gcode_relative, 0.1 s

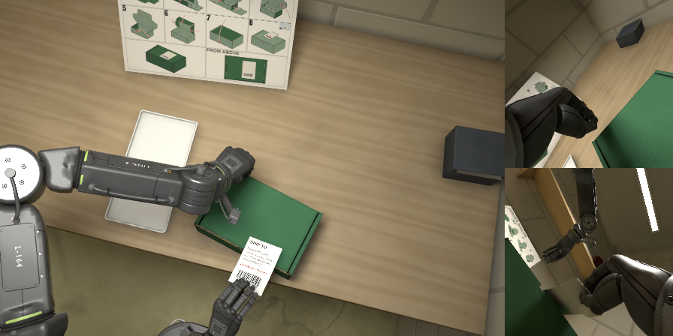R 326 -26 941, 94 -28 -19, 25 17 95, 0, tips 13 30 102, 17 40 103, 4 41 103, -11 40 102, -23 42 92. L 532 46 986, 8 -3 -100, -94 33 -9, 0, tips 12 -36 104, 18 -42 105, 4 -41 105, -11 -42 102, -23 -44 92. Base. Camera 218 -82 2043, 30 10 -95, 33 -94 0

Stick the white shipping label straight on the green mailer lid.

T1 G91 G1 X0.0 Y0.0 Z0.0 A0.0 B0.0 C0.0 S0.5
T1 M100 (thumb) -1.0 -0.7 0.5
